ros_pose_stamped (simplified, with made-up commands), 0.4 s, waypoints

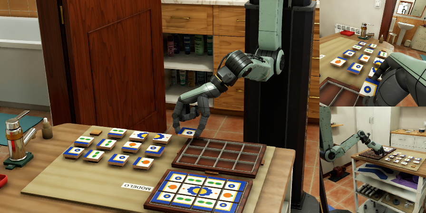R 522 -156 61, 45 -3 -89, 4 -100 6, 27, tips 19 25 149, 19 89 150, 8 54 75, -14 51 67. Camera 1950 375 790, -84 -37 -39, -38 92 -5
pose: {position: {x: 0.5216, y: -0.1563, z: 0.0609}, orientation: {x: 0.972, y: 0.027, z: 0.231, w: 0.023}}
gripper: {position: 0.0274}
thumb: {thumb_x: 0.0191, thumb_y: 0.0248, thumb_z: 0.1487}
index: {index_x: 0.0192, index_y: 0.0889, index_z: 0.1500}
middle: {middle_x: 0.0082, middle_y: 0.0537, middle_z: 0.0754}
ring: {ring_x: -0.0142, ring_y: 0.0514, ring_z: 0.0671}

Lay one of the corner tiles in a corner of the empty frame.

pose: {position: {x: 0.5204, y: -0.1203, z: 0.0502}, orientation: {x: 0.973, y: 0.025, z: 0.230, w: 0.020}}
gripper: {position: 0.0123}
thumb: {thumb_x: 0.0196, thumb_y: 0.0349, thumb_z: 0.1472}
index: {index_x: 0.0207, index_y: 0.0786, index_z: 0.1480}
middle: {middle_x: 0.0082, middle_y: 0.0529, middle_z: 0.0760}
ring: {ring_x: -0.0137, ring_y: 0.0510, ring_z: 0.0673}
